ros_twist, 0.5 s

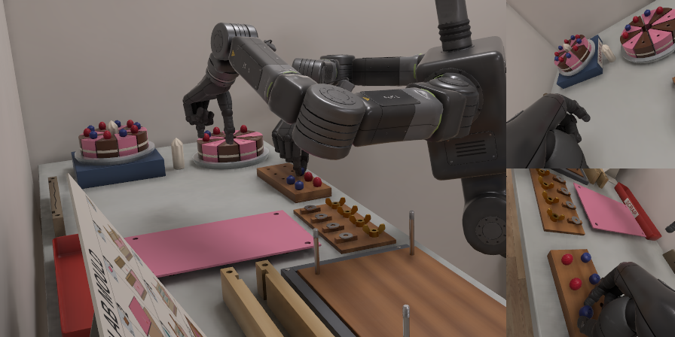R 380 103 898, 0 -1 -100, 15 99 -1, 4, tips 15 32 124, 16 60 125, 7 44 66, -9 40 58, -21 41 53. L 516 258 1012, 0 0 -100, -87 49 0, 53, tips 15 -1 124, 15 -93 125, 6 -44 74, -10 -40 66, -21 -39 59. Base. Camera -24 1548 1337, 32 -90 -28, -95 -32 -7

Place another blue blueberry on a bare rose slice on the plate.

right_twist: {linear: {x: 0.088, y: -0.108, z: 0.121}, angular: {x: 0.00, y: 0.00, z: 0.00}}
right_gripper: {position: 0.000}
right_thumb: {thumb_x: 0.000, thumb_y: 0.000, thumb_z: 0.000}
right_index: {index_x: 0.000, index_y: 0.000, index_z: 0.000}
right_middle: {middle_x: 0.000, middle_y: 0.002, middle_z: -0.003}
right_ring: {ring_x: -0.002, ring_y: 0.001, ring_z: -0.003}
right_little: {little_x: 0.000, little_y: 0.002, little_z: -0.001}
left_twist: {linear: {x: 0.000, y: 0.000, z: 0.000}, angular: {x: 0.00, y: 0.00, z: 0.00}}
left_gripper: {position: 0.053}
left_thumb: {thumb_x: 0.000, thumb_y: 0.000, thumb_z: 0.000}
left_index: {index_x: 0.000, index_y: 0.000, index_z: 0.000}
left_middle: {middle_x: 0.000, middle_y: 0.000, middle_z: 0.000}
left_ring: {ring_x: 0.000, ring_y: 0.000, ring_z: 0.000}
left_little: {little_x: 0.000, little_y: 0.000, little_z: 0.000}
cmd_vel: {linear: {x: 0.000, y: 0.000}, angular: {z: 0.000}}
